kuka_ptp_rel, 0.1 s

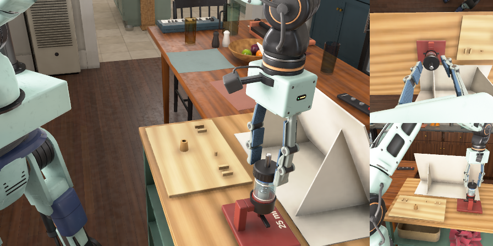R joints -26 47 -25 71 20 66 120, 623 123 164, -1 0 -100, -86 51 1, 60. Torso joints 430. Base. Camera 770 -431 566, -43 75 -50, 87 50 1

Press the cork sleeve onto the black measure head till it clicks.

PTP_REL {A1 0.12, A2 -0.86, A3 0.14, A4 -0.49, A5 -0.58, A6 1.17, A7 -1.15}
